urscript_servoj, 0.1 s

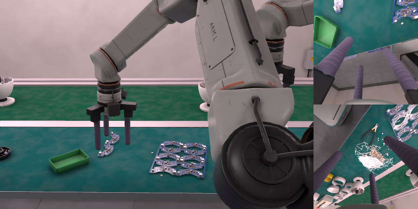R joints 132 1 54 81 115 85 -147, 587 85 249, 0 0 -100, 0 100 0, 116. L joints 132 2 -39 91 48 -61 -40, 575 534 135, -2 3 -100, -10 -99 -3, 87. Torso joints 666. Camera -307 362 616, 92 3 -38, 3 -100 -1
servoj([2.2959, 0.0217, 0.9473, 1.4155, 2.0029, 1.4781, -2.5671]) # right
rq_move(0) # right
servoj([2.3118, 0.0400, -0.6843, 1.5872, 0.8323, -1.0671, -0.6973]) # left
rq_move(65) # left
set_torso([0.666])

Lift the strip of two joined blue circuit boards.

servoj([2.2956, 0.0215, 0.9472, 1.4150, 2.0033, 1.4797, -2.5682]) # right
servoj([2.2078, 0.0845, -0.6567, 1.3972, 0.8186, -1.1174, -0.6239]) # left
rq_move(98) # left
